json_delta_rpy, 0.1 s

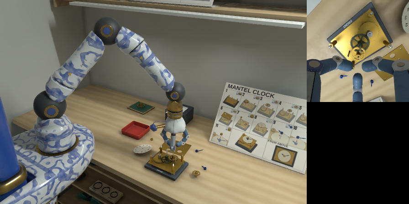R 353 -355 98, 0 -1 -100, 92 40 -1, 19, tips 0 -18 131, 14 8 131, -15 8 131. Base. Camera -446 -791 766, 74 50 -45, 56 -83 0

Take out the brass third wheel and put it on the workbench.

{"arm": {"position": {"x": -0.4, "y": -0.2, "z": 0.2}, "grip": 0.15}}
